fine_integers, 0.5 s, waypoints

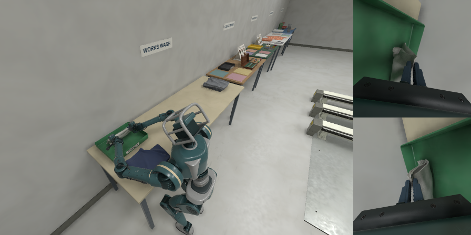R 755 -79 114, 87 -1 -50, -50 5 -87, 7. L 773 122 114, 85 -14 -50, 50 -5 86, 7. Base. Camera -255 562 1110, 44 -65 -62, -84 -55 -2
75454,-7854,11401,-15383,16186,-8980,739,77333,12164,11363,16544,14595,8073,739,0,0,0

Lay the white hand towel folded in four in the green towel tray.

69213,-7320,7722,-17540,18730,-6158,547,71060,12678,7629,19001,16981,5456,590,12,-3,-3
